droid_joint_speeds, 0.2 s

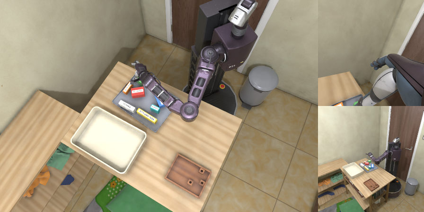R joints 81 39 95 121 -105 -37 54, -107 -537 991, -40 -33 -86, -90 30 30, 81, tips 13 -11 103, 20 89 104, 6 90 105, -8 33 56, -18 33 50. Torso joints 622. Base. Camera 622 -609 2148, -37 9 -92, 40 92 -7

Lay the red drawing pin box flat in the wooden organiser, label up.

[0.30, 0.05, 0.07, -0.26, -0.01, -0.25, 0.13, 0.00, 0.000, 0.000, 0.000, 0.000, 0.000, 0.000, 0.000, 0.000, 0.000, 0.000, 0.000, 0.000, 0.000, 0.000, 0.000, -0.002, 0.000, 0.000, 0.00]
